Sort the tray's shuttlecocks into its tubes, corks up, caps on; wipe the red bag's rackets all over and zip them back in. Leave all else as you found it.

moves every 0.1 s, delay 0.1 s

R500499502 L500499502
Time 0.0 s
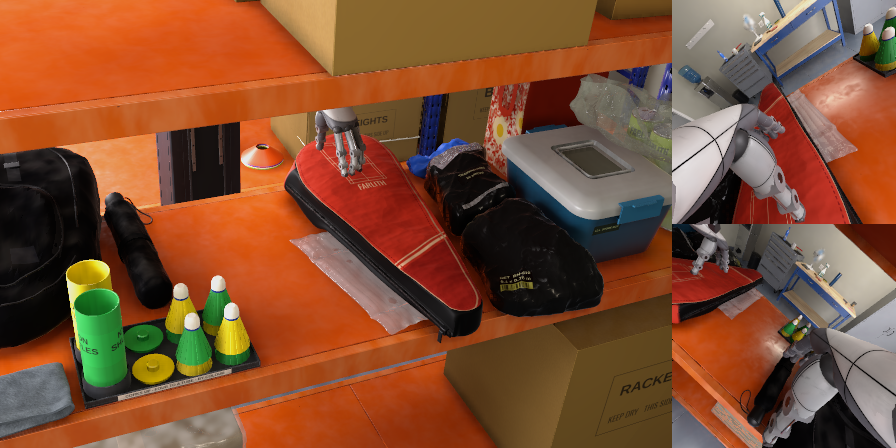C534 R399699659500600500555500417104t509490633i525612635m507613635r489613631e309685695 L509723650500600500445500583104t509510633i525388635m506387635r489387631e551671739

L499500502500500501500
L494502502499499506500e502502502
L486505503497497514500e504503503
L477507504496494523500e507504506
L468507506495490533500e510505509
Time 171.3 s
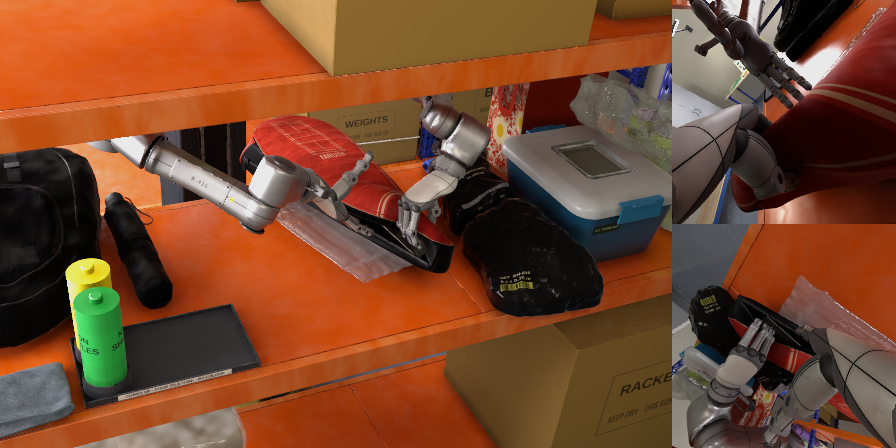C534 R528715609579483559514598511104t509490633i529655605m505665611r481657605e403683607 L553744606504598482584507554012t514475634i524445632m508449636r489439630e559700712

Lt501483496i499502500m498505497r500501500
Lt501488498i500499501m498503498r499500500
Lt500491498i500498501
Lt501492498i500499500m499503498
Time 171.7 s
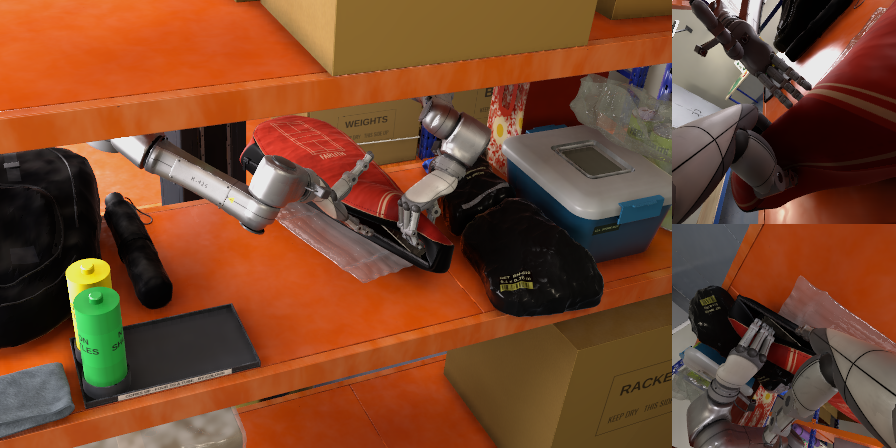C534 R528715609579483559514598511104t509490633i529655605m505665611r481657605e403683607 L553744606504598482584507554015t514477634i524442634m507449636r489439631e559700712

Lt501491499i500501500r501500500
Lt501489499i500502500m500503498
Lt502486499m500504498
Lt502479498i499507498m500506497r500501500
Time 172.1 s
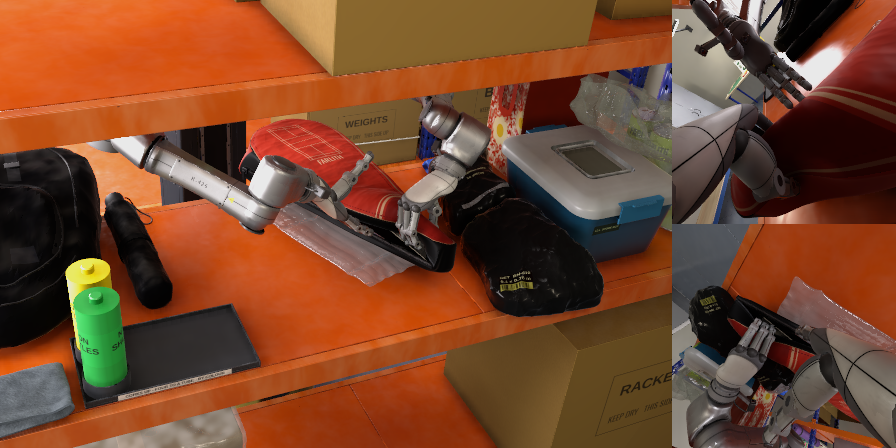C534 R528715609579483559514598511104t509490633i529655605m505665611r481657605e403683607 L553744606504598482584507554030t512487635i525436636m506446637r489438631e559700712

Lt503471495i499511496m499509495
Lt504466493i498514495m499510494r500503499
R494497502 Lt504466492i498513495m499510494
R482495503501500499500 Lt503468492m499510494r500503499
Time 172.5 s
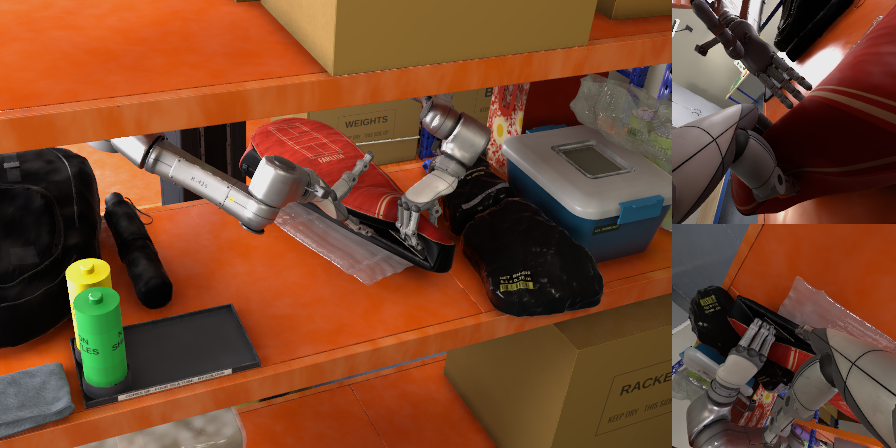C534 R528715609579483559514598511104t509490633i529655605m505665611r481657605e403683607 L553744606504598482584507554023t513482634i524440634m507447636r489438631e559700712

R472494504502500498500e478497503 Lt503472493m498509495
R467493504502500498500 Lt502476494i500506498m498507496
R468495505502499497500 Lt502479496i500504499m498506497
R472501508502499496500 Lt501484497i500502500m499505498r500501500
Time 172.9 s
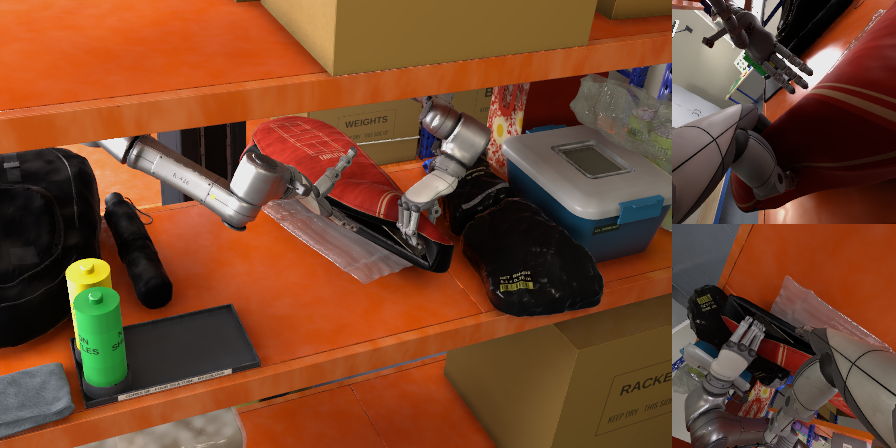C534 R519713610579480558516598513104t509490633i529655605m505665611r481657605e393681609 L553744606504598482584507554014t514477634i524444632m507449635r489440631e559700712

R477508511503499496500 Lt501488498i500500501m499504498
R481514513504500495500 Lt501490499i500499501m499504498r499500500
R483517515504500495500 Lt501490499i500500501m499503498
R485516516504500495500 Lt501489499i500501500
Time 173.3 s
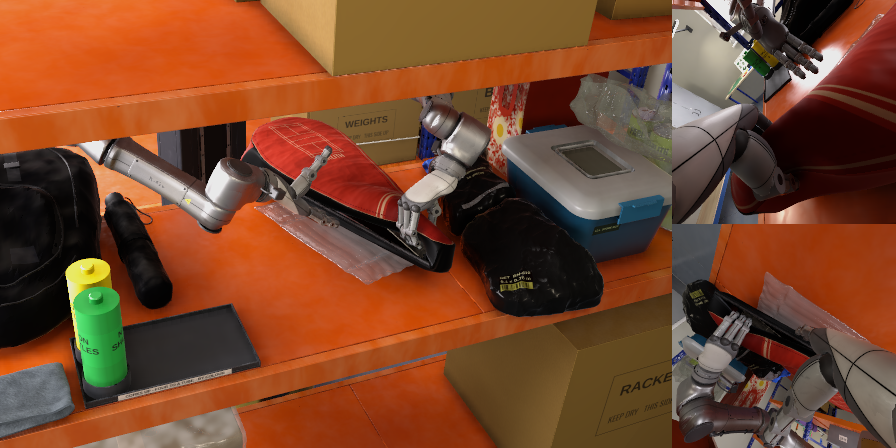C534 R508716614577473558522596517104t509490633i529655605m505665611r481657605e383684612 L553744606504598482584507554023t513483634i525439635m507447636r489439631e559700712

R491512515503500497500 Lt502488499i500502500
R499507514502499498500 Lt502485499i500504499
R505502514e506503497 Lt502480498i499506498m500506497
R508500514 Lt503473496i498510497m500508496r501502499
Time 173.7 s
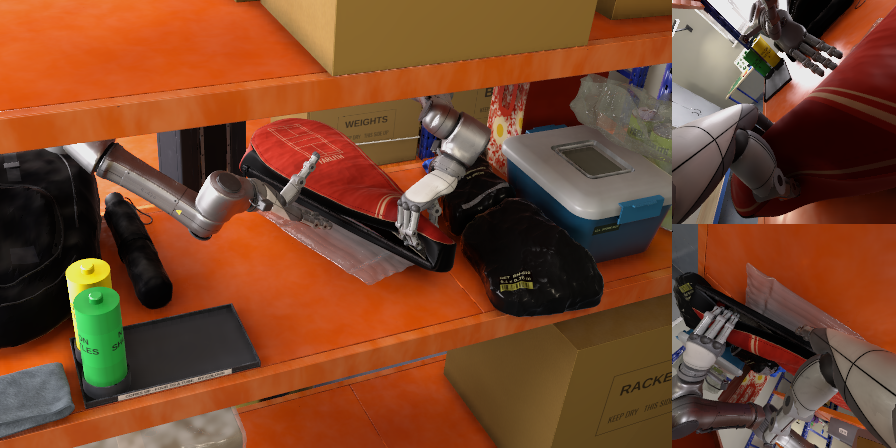C534 R505721620575466556527594521104t509490633i529655605m505665611r481657605e379688614 L553744606504598482584507554031t512488635i525435636m506446637r488439631e559700712

R508499513 Lt503468494i498512496m499509495r501503499
R507500513 Lt504465492i498513495m499510494
R507499513 Lt503468493
R508500513m500500499 Lt503472494i499508497m499509495
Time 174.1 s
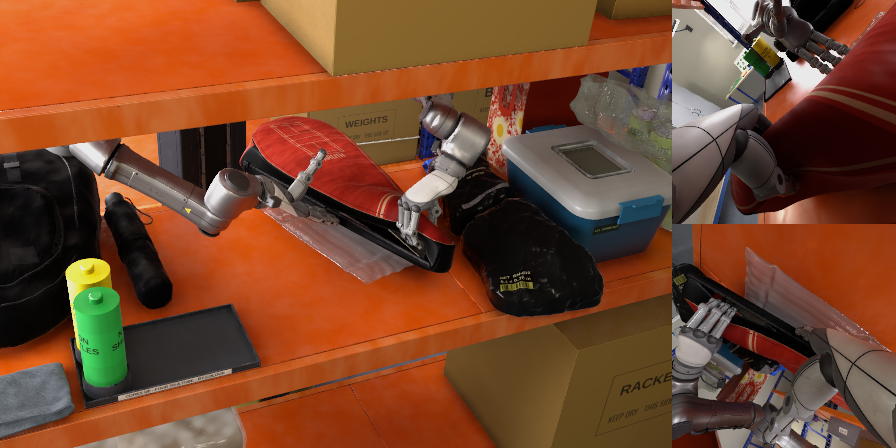C534 R508721624575466557527594521104t509490633i529655605m505665611r481657605e381689613 L553744606504598482584507554020t513481634i524442634m507447636r489440631e559700712

R509499513 L500498502t502475494i500506498m498507496
R509499513 Lt502478495i500504499m499506497
R508499513m500499502 Lt501483497i500502500m500504498
R508500513m499496506 Lt501487498i500500501r500501500
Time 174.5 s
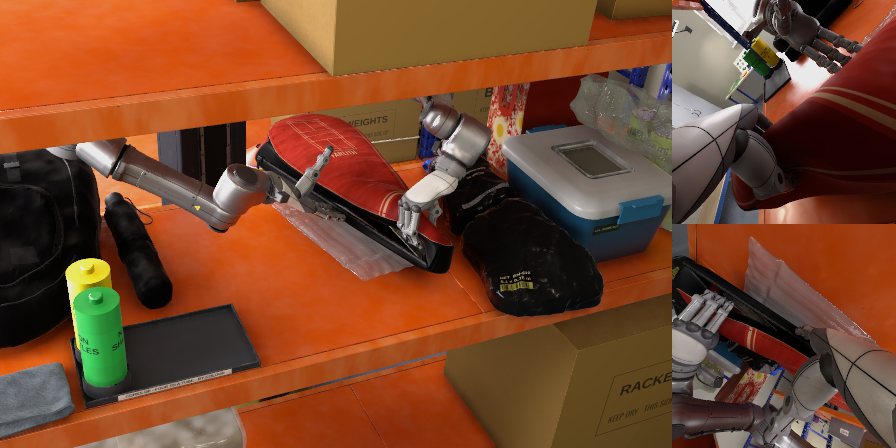C534 R512722629575466557527594521104t509490633i529655605m505666608r481657605e383690612 L553744606504598482584507554016t514479634i524443633m506449635r489440631e559700712

R506499511500501500500m499494508 Lt501489499i500499501m499502499r499500500
R503497508m499493508 Lt501489499i499500500
R496494502499500501500m499495506 Lt502488499i499500500
R488490495498500503500m499498501 Lt502487499m500502499
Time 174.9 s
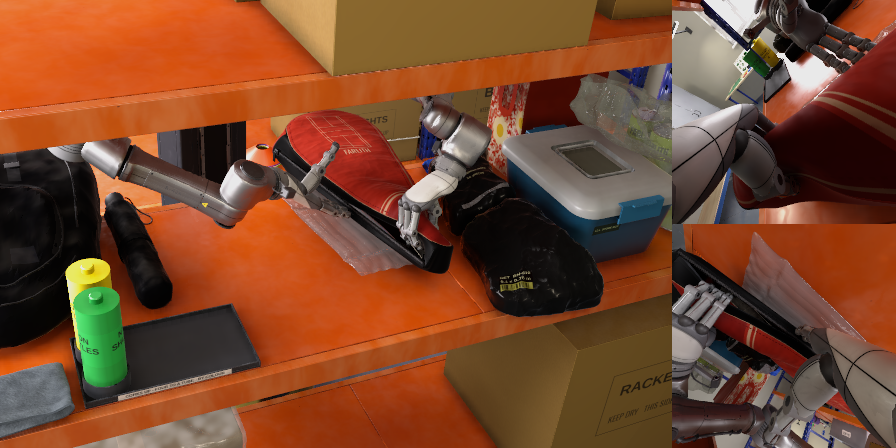C534 R514722633575467556526594520104t509490633i529655605m505663613r481657605e384691611 L553744606504598481584507554027t512486635i525438635m506449636r489438632e559700712

R489488486497501503500m499503496 Lt502485498r500502499
R498489478498502502500m500506493 Lt503479498i499506498m500504498
R506490472499503501500m501506493e511492498 Lt503472496i499510497m499506497r500503499
R510492470499503501500m501506492 L500499502500499502500t504463493i498514495m499508495r500504498
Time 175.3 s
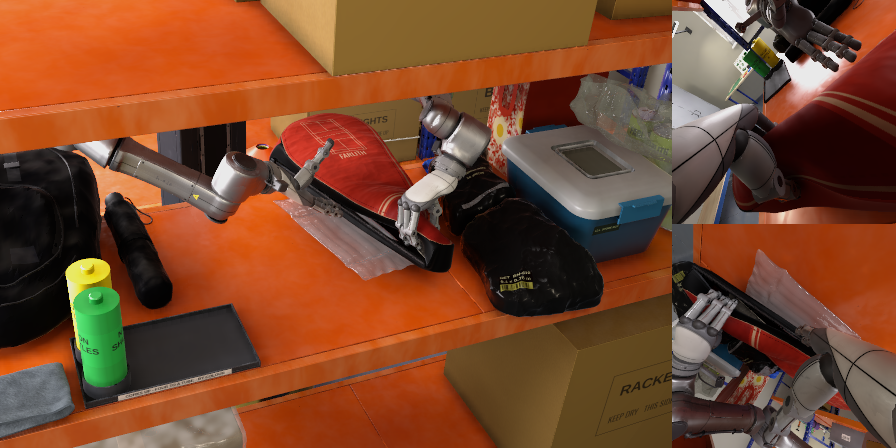C534 R511718627578471556523596517104t509490633i529655605m504662615r481657605e382685612 L553744606504598481584507553031t512489635i525436635m507448636r488437632e559700712

R511491470499503501500 Lt505455488i498517493m499510494r500505498
R510490470499503501500m500505494 Lt505459489i498514494
R509491473499504501500 Lt503467491i499509497m499508496r500504499
R508492477 Lt502478494i499502500m499505497r500503499
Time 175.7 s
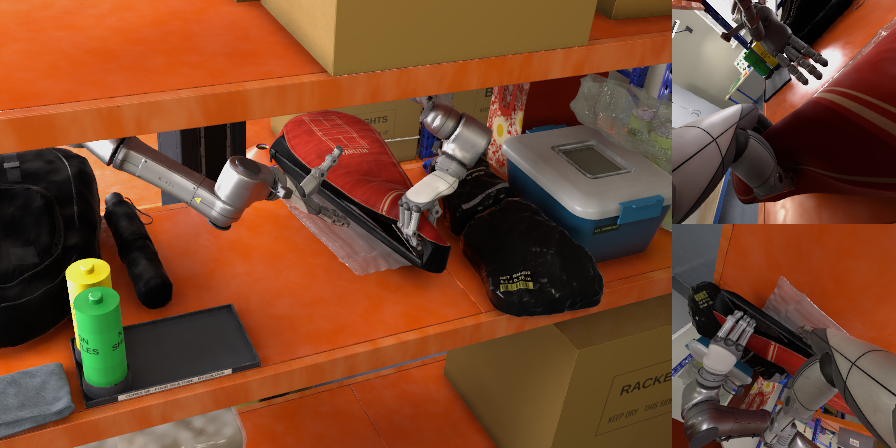C534 R515715613580473553522596515104t509490633i529655605m504665611r481657605e387683611 L553744605504598482584507554009t515474633i524447631m507451634r488438631e559701711

R506494484499502500500m501500500 Lt501485496i500499501m499503498
R503497493m500499501 Lt501489498i500497502m500502499r500502499
R501499500500501500500 Lt501491498i500498501m500501499
Rm500498501 Lt501491499i500499501r500501500
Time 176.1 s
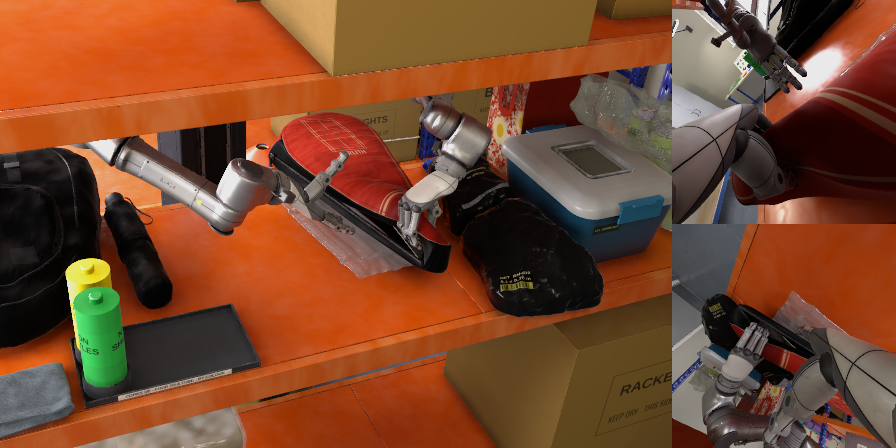C534 R517713605582474551522597514104t509490633i529655605m505668608r481657605e390683610 L553745605504598482584507554016t514479634i524442634m506450635r488438631e559701712

Rm500498502 Lt501489499i500501500m500502499
Lt501488499i500501500m499502499
Lt502486499
Lt502481498i499505498m499504498r500503499
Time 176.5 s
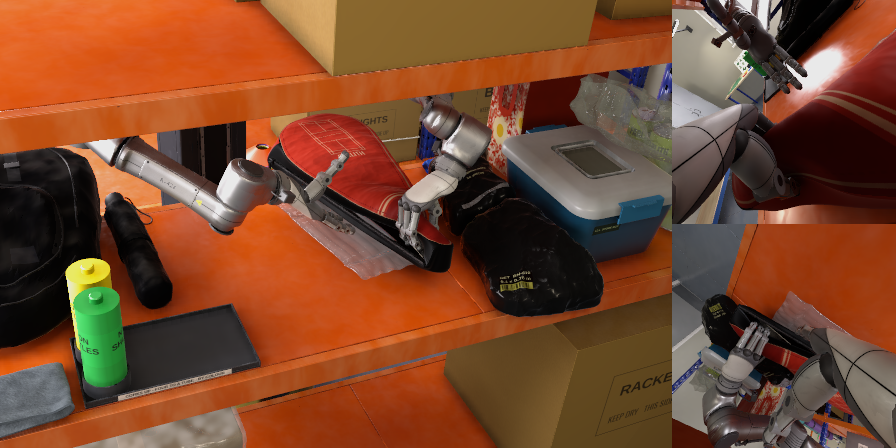C534 R517713605582474551522597514104t509490633i529655605m505666610r481657605e390683610 L553744606504598482584507554029t512487635i525436636m507448636r489436632e559701712

Lt503474496i498509497m500506497r500504498
R502498504499500501500 Lt504466493i498513495m499508495r500505498
R511498510498499503500 Lt505459490i498516494m499510494r500505498
R520498517496498505500 Lt505459489i498515494r500505498
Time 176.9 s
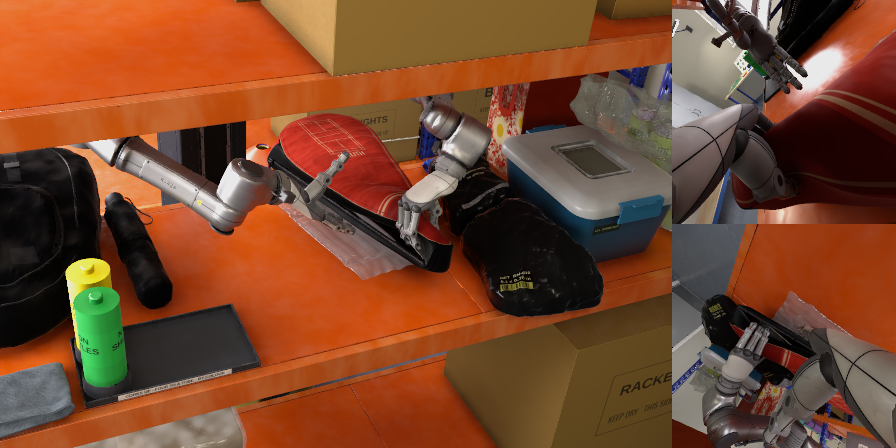C534 R518713605582475551521597514104t509490633i529655605m505665610r481657605e390683610 L553744605503598482584507554024t513484634i524440634m507449635r489437632e559701711

R526498521495497506500 Lt504465490i498511496
R527497522495497507500 Lt502473492i499505498m499506496
R527498522495497507500 Lt501482495i500501500m499503498r500503499
R524500520495497506500 Lt501488497i500498501m499502499r500502499
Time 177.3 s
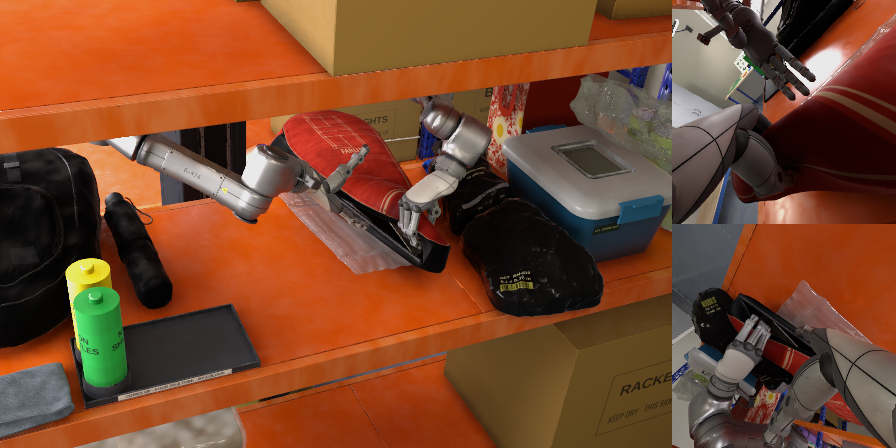C534 R528713613582484555513599509104t509490633i529655605m505665610r481657605e399679608 L553745606503598482584507554007t515473633i523448631m507452634r489438631e559701712

R519505516497498505500e527495499 Lt500491499i500496502m499501500
R514510512498499503500e521499499 Lt500492499i500497502m499501500r500501500
R512512510498500502500e518501500 Lt501491499i501499501m499501499
R511513510 L499498503t501489499i500501500
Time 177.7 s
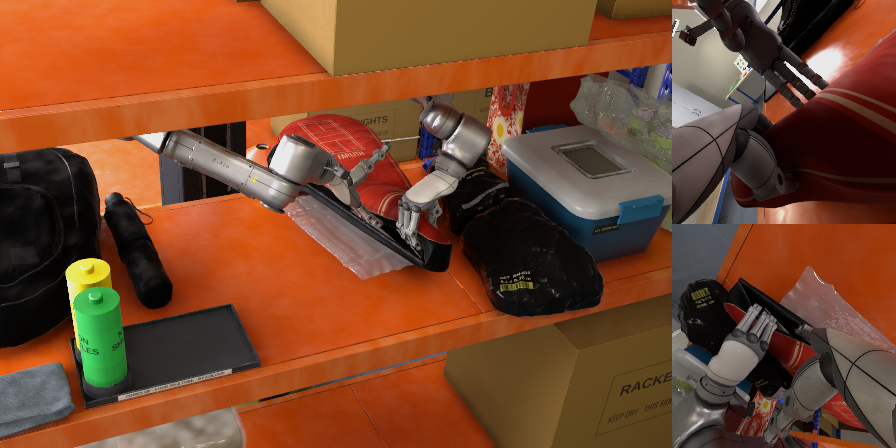C534 R537716619581493558506600505104t509490633i529655605m505665610r481657605e409676608 L553744605504598482584507554023t513483635i524439634m507449636r489437632e559701711

R510513509499500502500 L500497504t502487499
R508512508499500502500 L502494504t502482498i499505499r500503499
R507512508498501502500 L501494504t503475496i499508497m499505497r500504498
R506513507m500502497 L501494504t504467494i499513496m499508496r500505498
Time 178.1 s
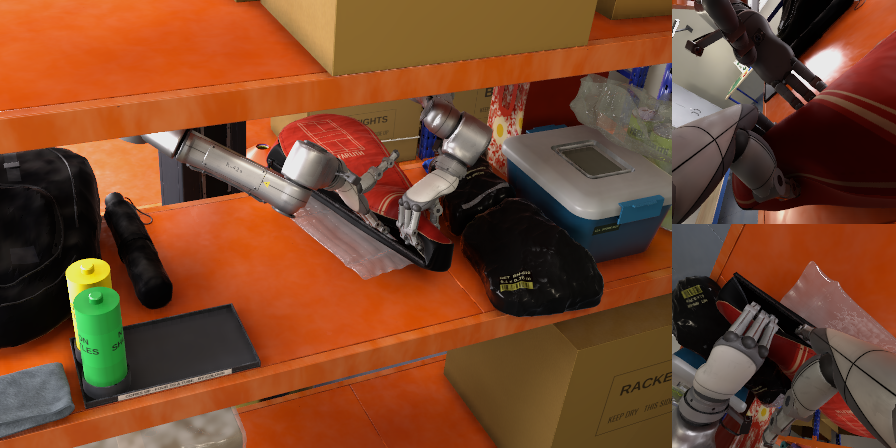C534 R541721622581495559503600503104t509490633i529655605m505664612r481657605e415678607 L554744606503598482584507554030t512488635i524436635m507448636r489436632e560701712

R506514506m500505495 L501494504t504460491i498516494m499510495r500506498
R505515505500500500500m500507492 L502493503t505458489i498516494m499511494
R505516505501500498500m501509489 L502492503t504464489i498512495m499509494
R505517506504500495500i501502498m502506491 L501491504t502473492i499506498m499507496
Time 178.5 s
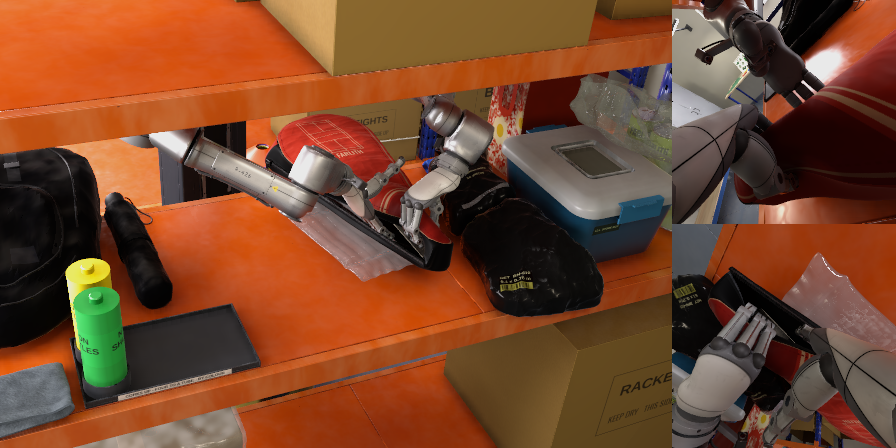C534 R544727624581497558502600502104t509490633i529654606m504666610r481657605e418680607 L554743606504598483584506554013t514476634i524445632m507450635r489436632e560700712

R506515506508500490500i501503496m502505492 L502492504t501483496i499502500m499505497r500505498
R506513506510500486500i501503497m502505492 L502491504t500490498i500499501m501503498
R505509504510500486500i500500499m500501497 Lt500493499i500499501m500502499r500504498
R504506503509500489500i499499501m498497503 Lt500494499i500499501
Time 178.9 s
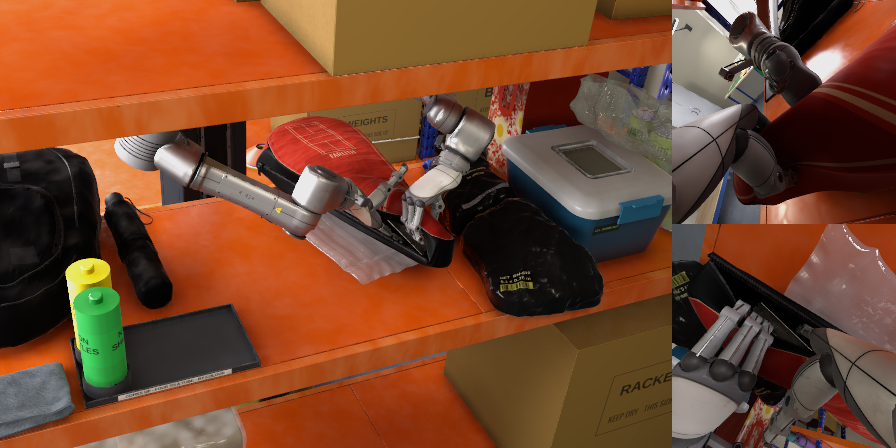C534 R548731626580482558514598511104t509490633i529657603m506670604r481657605e419694607 L555742607504598483584506554014t514475634i524442634m507449635r489436632e560700712

R502504502505501493500i499497503m496492509 Lt501492499i500501500m499502499r500503499
Ri500499501m497493509 Lt501489499i500502500
R498503501m499498504 Lt502486499r500503499
Rm501502499 Lt502480498i500507498m500505497r500504498
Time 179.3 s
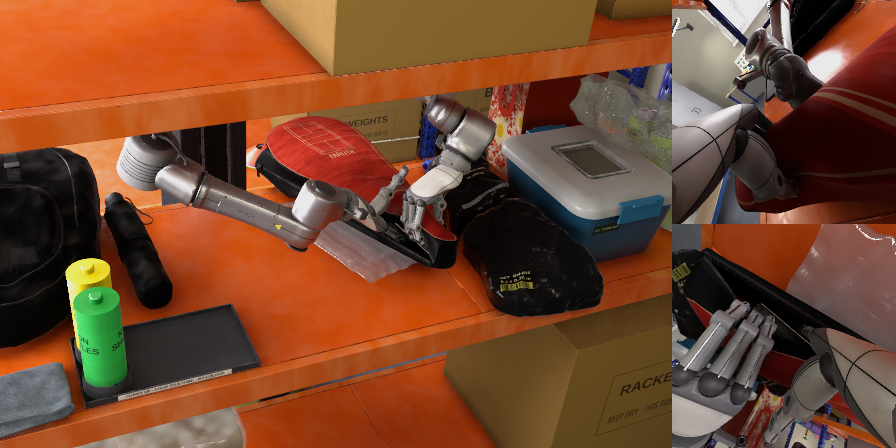C534 R550732627578471556523596517104t509490633i529654605m503663612r481657605e418703607 L555741607503599483583506555031t512488635i525435636m507446637r489435633e560700712

Lt503473496i499511496m500507495r500505498
Rm501501498 Lt504465494i498515495m499510495r500506498
Rm501501499 Lt505459490i497517494m498512493r500507497
Ri500501500 L500496503t504460489i498516494
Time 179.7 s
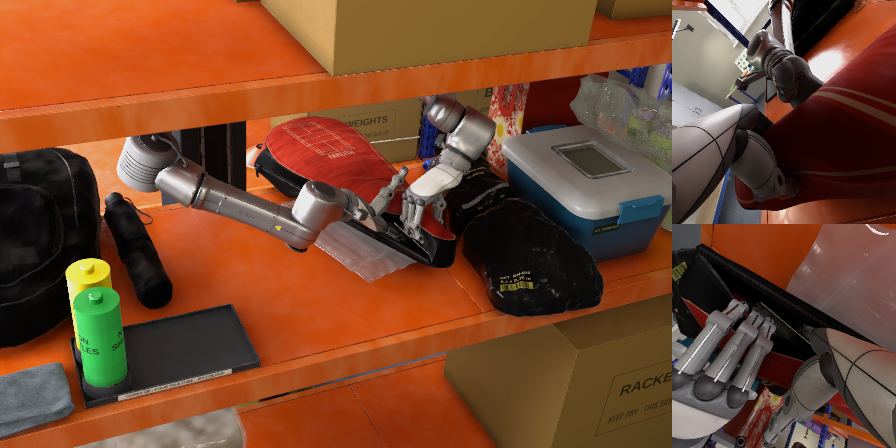C534 R550732627578471555524596517104t509490633i529654605m504665611r481657605e418704608 L555741607504598483583507555026t513484635i525438634m507447637r489435632e560700712

Lt504465490i499512495
Ri500499502 Lt503471492i499508497m502509495r500504499
Ri500496504 Lt502476494i499505499m503507496r500503499
Ri501500500 Lt501481496i499502500m502506497r500502499
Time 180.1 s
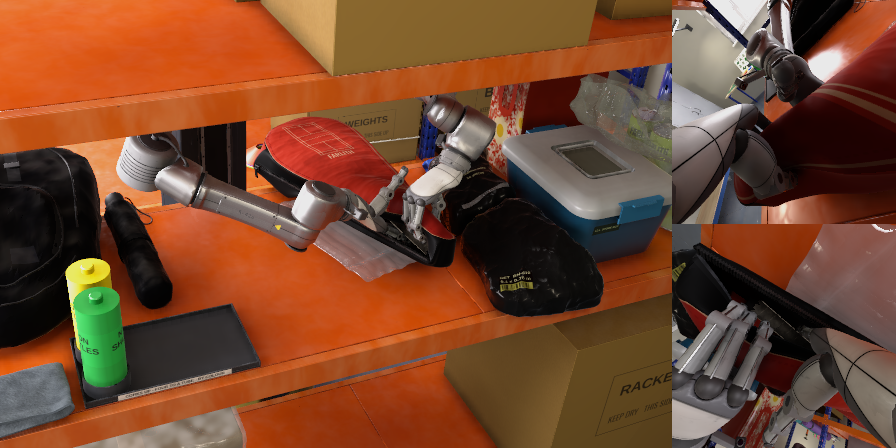C534 R550732627578471555523596517104t509490633i529657602m505666610r481657605e418703608 L555741607504598483584506554013t514476634i524445632m504449635r489437631e560699712

Ri501502497 Lt501486497i500501500m500505497
Ri501501498 L500496503498500502500t501489498i500501500m499504498r500502499
Ri501502496 Lt501490499i500501500m500504498r500502499
Ri500499501 Lt501490499i500501500m500504498r500502499
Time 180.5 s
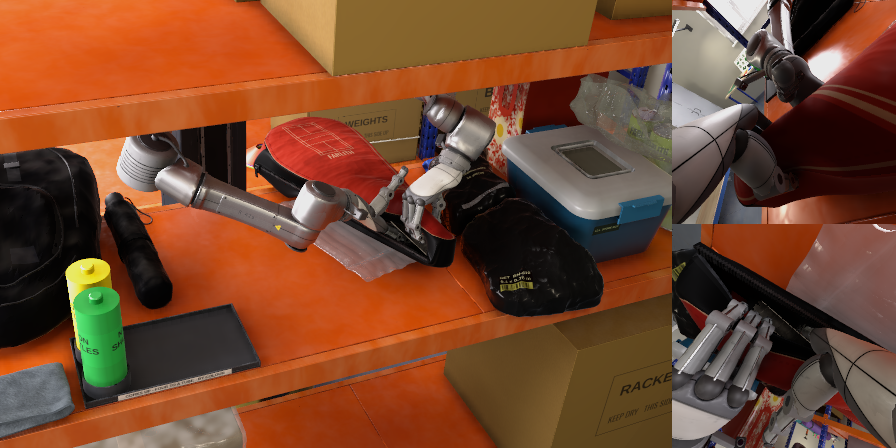C534 R550732627578471555524596517104t509490633i529657602m505666610r481657605e418704608 L555741607504598483584506554021t513481634i524439634m506447637r489435632e560700712

Ri500499502 Lt501490499i500501500m500504498r499502499
R498502499501500499500i500498503 Lt502486498i500504499m499505497
Lt502480497i499508498m499507496
Lt503472495i498512496m499509495r500504499
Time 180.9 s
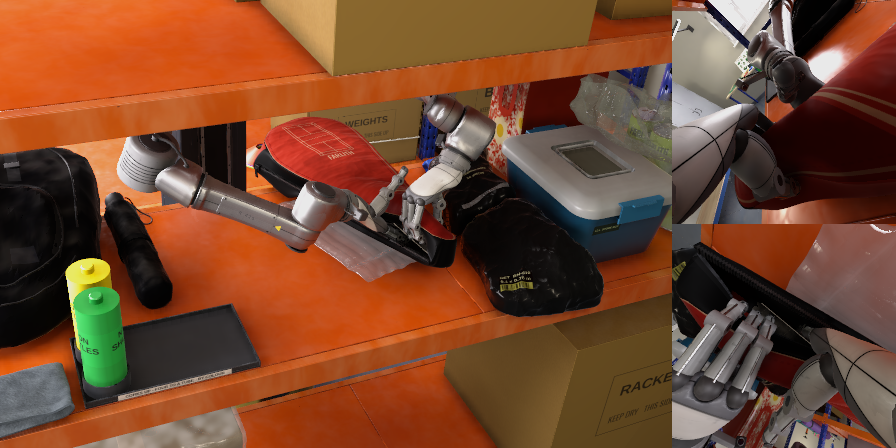C534 R550732627578470556524595518104t509490633i529656604m505666610r481657605e418704608 L555741607504598482584507555030t512487635i525435636m507446638r489434632e560700712

Lt504463492i498517494m499512494r500505498
L499498503499501500500t503470495i499508497m499504497r500499500
R496501499 L497499501t498501501i502477503m500473502r500478502
R496501498i500499501 L496499500t494531497i502445498m501442497r500454497
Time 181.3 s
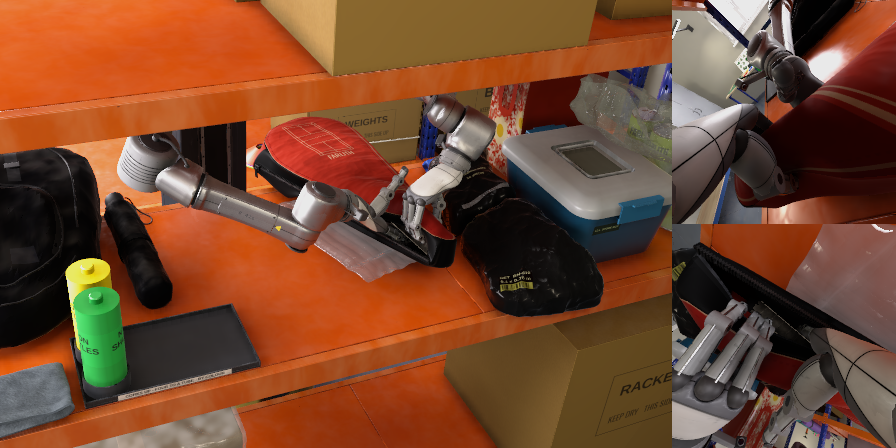C534 R550732627578471556524596517104t509490633i529656604m505666610r481657605e418704608 L555741607504598483584506554020t514480634i525441633m508447637r489434632e560700712

R496501498 L496500500t494543491i500445493m499436490r500446490
R497499499 L496502500499500501500t495537488i497459488m497455486r500461489
R498497500r501498501 L495503500t497524488i498476489m497481491r500482493
Rr501498502 L496502501t499506497i499492496m499492496r500494497
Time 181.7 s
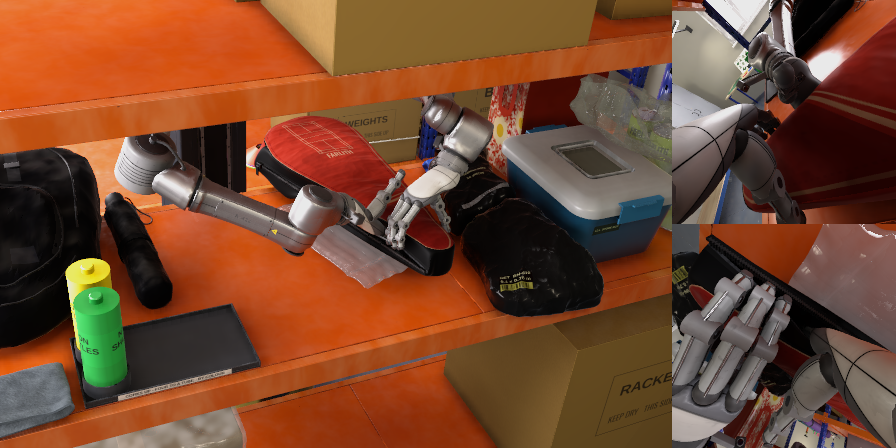C534 R548733626577469555525595518104t509490633i529653606m505666610r481657605e417705608 L554742605504598482584506554104t507522628i525380629m507380630r489378625e559700711

Rr501498502 L498501502t500498501i501500500m501498499
Ri501503497 L499501502r500499499
R500498501r500500501 L500501502t500497501i500502501
Ri500501498r499501499
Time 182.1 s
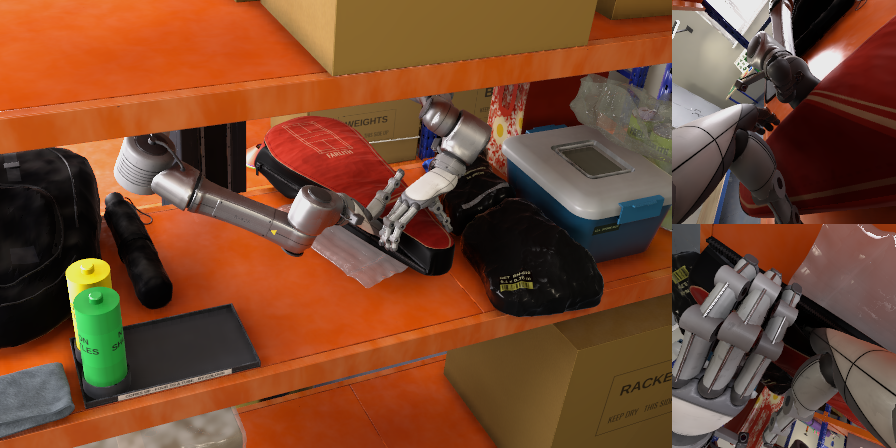C534 R548732626577469555525595519104t509490633i529654606m505666610r482655606e417706608 L553743605504598482584507554104t507526626i525372625m507373626r489372622e559701711

Ri500500499r499502499 L500500503
R499498502500500500500r499501499 L499501503
R499499501r499500500 L499502503
R498499500501500499500r499498502 L499503502
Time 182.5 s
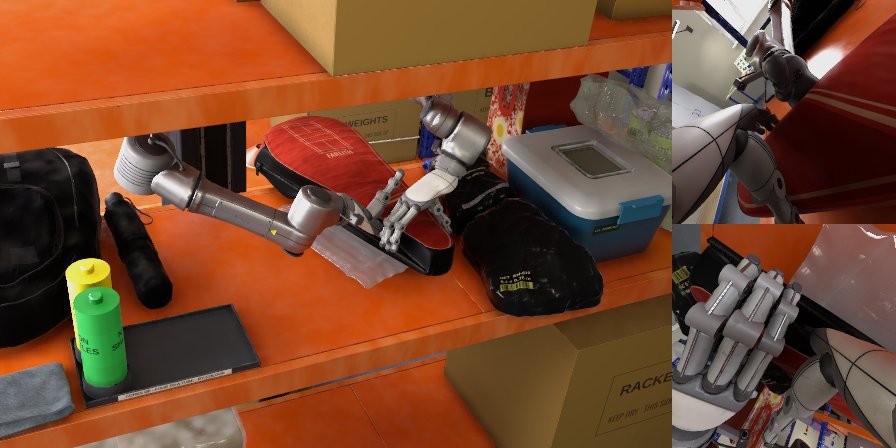C534 R548732626577468555526595519104t509490633i528653606m505666610r481658604e417706608 L553744605504598482584507554104t507525626i525373626m507373626r489372622e559701711

R498499500501500498500r499499500 L500503502
R498500500501500498500i501501499r499499500 L499503502
R498500500501500499500r499498501 L499503503
R498500500501500499500i501502499r500498502 L499504503
